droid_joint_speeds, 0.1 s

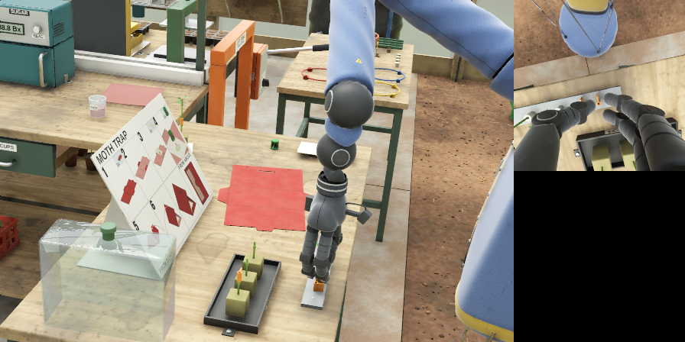R joints 118 2 -112 130 -56 9 125, 445 122 68, 0 1 -100, 0 100 1, 12, tips 0 -18 177, 15 16 178, -15 17 178. Torso joints 644. Base. Camera 2 1352 879, 40 -81 -42, -88 -47 7

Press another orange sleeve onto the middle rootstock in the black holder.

[-0.10, -0.03, -0.07, -0.01, 0.00, -0.12, -0.01, 0.92, 0.000, 0.000, 0.000, 0.000, 0.000, 0.000, 0.000, 0.000, 0.000, 0.001, 0.000, 0.000, 0.00]
